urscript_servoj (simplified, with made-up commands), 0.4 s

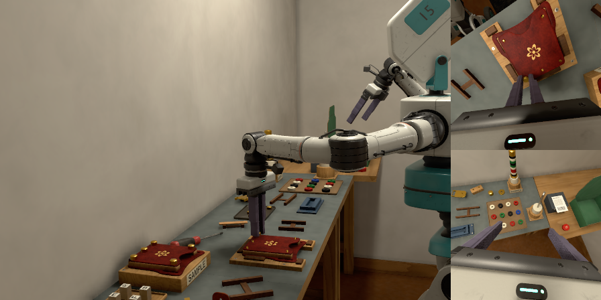R joints 77 63 -34 122 -102 111 49, 462 -330 1132, 57 -3 -82, -6 -100 0, 128. L joints 77 80 -78 93 -92 90 -169, 421 494 885, 0 0 -100, 3 100 0, 16. Torso joints 336. Base. Camera -331 1575 1338, 61 -77 -16, -79 -62 -4
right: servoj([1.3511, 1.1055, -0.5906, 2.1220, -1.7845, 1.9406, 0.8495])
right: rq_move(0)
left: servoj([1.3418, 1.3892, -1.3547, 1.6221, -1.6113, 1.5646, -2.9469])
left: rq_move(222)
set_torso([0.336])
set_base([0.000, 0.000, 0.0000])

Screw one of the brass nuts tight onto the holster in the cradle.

left: servoj([1.3935, 1.3916, -1.4152, 1.6226, -1.6020, 1.5537, -2.4629])
left: rq_move(195)
